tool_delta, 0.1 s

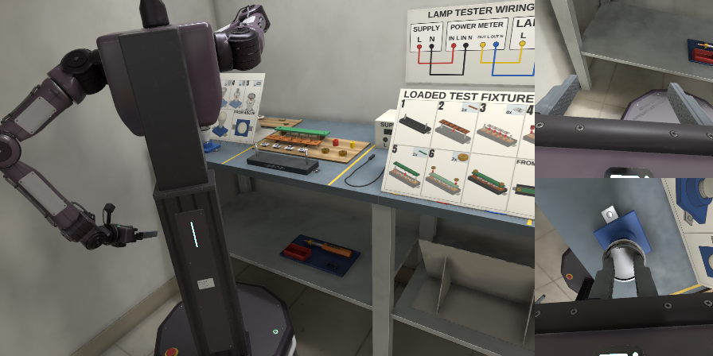R -320 440 1528, 0 100 0, 86 0 52, 23. L -536 696 1164, 40 47 78, 89 0 -46, 110. Base. Camera 1347, -5 42 91, 99 12 0

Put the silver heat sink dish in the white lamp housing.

R500501504500500500502 L500500500500500500500 B500500500
